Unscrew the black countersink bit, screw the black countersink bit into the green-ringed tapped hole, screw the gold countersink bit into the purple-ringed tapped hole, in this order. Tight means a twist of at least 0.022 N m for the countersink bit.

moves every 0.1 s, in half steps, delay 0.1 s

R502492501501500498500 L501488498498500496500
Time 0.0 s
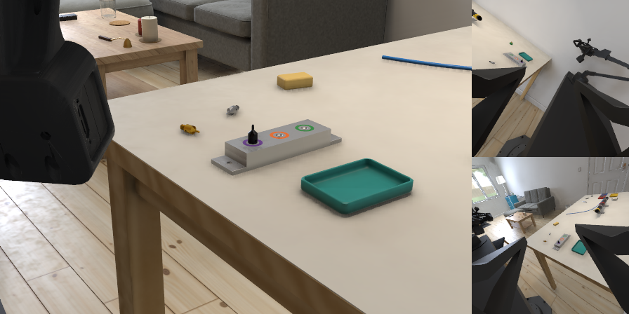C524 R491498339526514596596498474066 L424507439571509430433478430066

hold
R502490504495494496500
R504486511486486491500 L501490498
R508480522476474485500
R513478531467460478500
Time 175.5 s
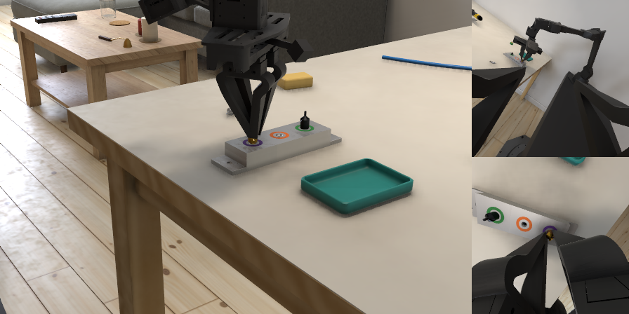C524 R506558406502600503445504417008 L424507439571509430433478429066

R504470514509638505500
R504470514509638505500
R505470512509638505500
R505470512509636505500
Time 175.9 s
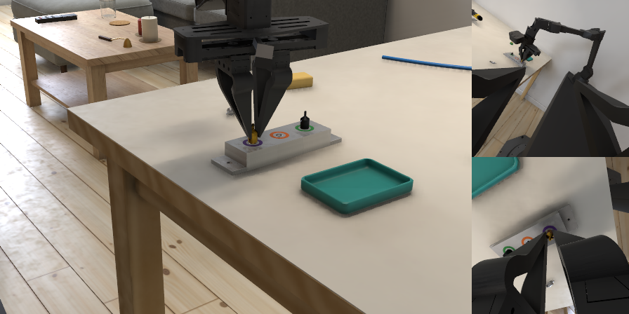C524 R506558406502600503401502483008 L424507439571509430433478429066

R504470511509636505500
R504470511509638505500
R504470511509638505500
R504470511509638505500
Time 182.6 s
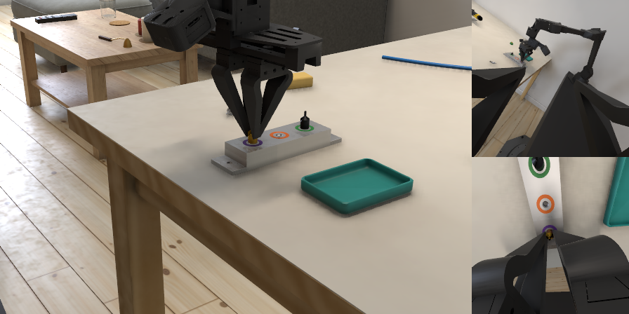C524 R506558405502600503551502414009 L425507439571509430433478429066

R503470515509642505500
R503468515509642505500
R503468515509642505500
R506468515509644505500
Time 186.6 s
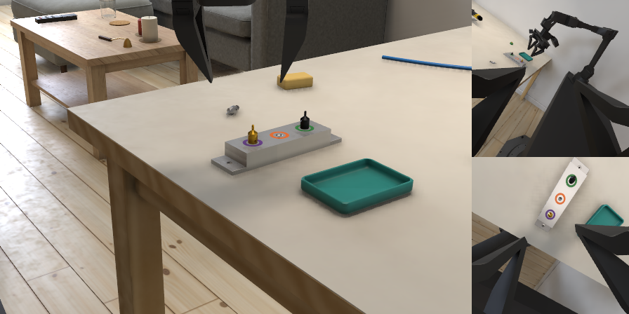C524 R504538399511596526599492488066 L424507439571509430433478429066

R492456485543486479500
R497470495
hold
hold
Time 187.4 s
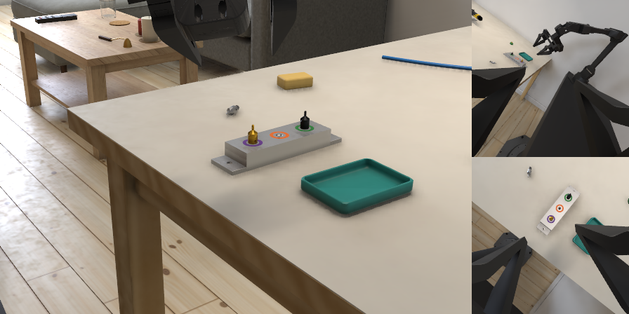C524 R502534396518587546598483493066 L424507439571509430433478429066

hold
hold
hold
hold
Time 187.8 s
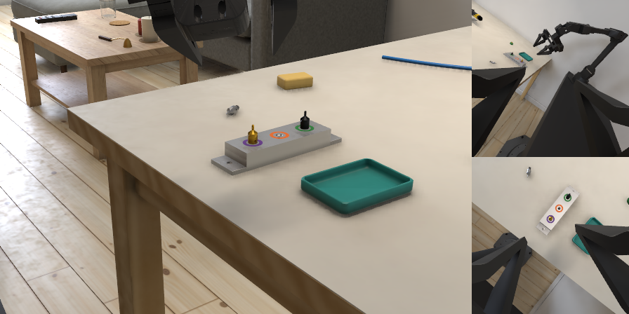C524 R502534396518587546598483493066 L424507439571509430433478429066

hold
hold
hold
hold
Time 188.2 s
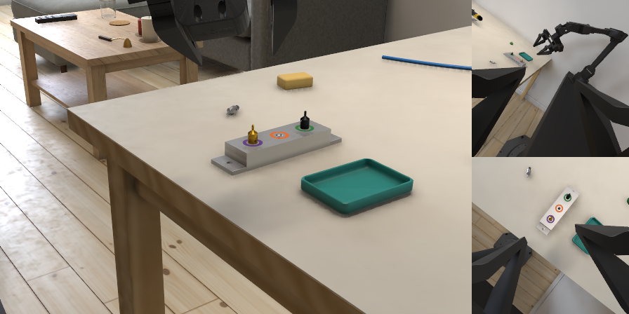C524 R502534396518587546598483493066 L424507439571509430433478429066

done
